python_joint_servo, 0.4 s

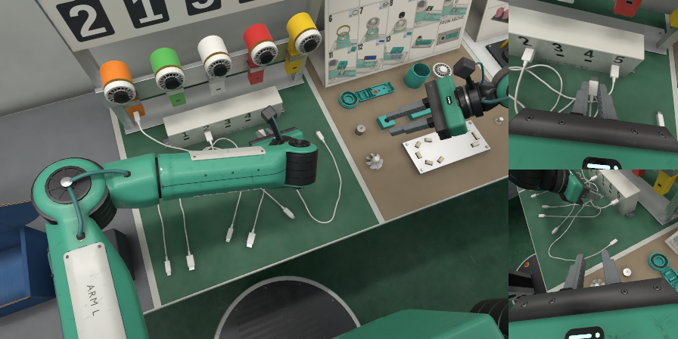R joints 88 91 -85 122 -53 55 -49, 470 -330 180, 26 72 -64, 94 -35 0, 27. L joints 90 7 -102 105 -138 89 104, 587 -82 73, 71 2 -70, 2 -100 -1, 15. Torso joints 539. Base. Camera 253 84 766, 34 -15 -93, -34 -94 3
right.servo_j([1.540, 1.585, -1.486, 2.124, -0.922, 0.968, -0.863])
right.gripper.move(0.027)
left.servo_j([1.574, 0.118, -1.774, 1.833, -2.403, 1.555, 1.824])
left.gripper.move(0.015)
torso.move(0.539)
base.move(0.000, 0.000, 0.000)

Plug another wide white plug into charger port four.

right.servo_j([1.544, 1.584, -1.481, 2.123, -0.921, 0.975, -0.857])
left.servo_j([1.566, 0.156, -1.839, 1.830, -2.515, 1.495, 1.840])
left.gripper.move(0.000)
torso.move(0.537)
